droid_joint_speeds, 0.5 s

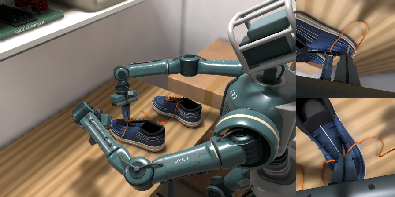R joints 86 -3 -83 37 99 -91 64, 562 28 108, -19 23 -95, 42 90 12, 2. L joints 72 35 -57 68 99 -84 -48, 586 159 153, 5 -60 -80, 97 21 -10, 2. Torso joints 372. Base. Camera 24 884 919, 37 -73 -57, -90 -43 -3

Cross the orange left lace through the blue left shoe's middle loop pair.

[0.07, 0.06, -0.18, 0.23, 0.01, 0.11, 0.30, 1.00, 0.00, 0.00, 0.00, 0.00, 0.00, 0.00, 0.00, 1.00, -0.001, 0.000, 0.000, 0.000]
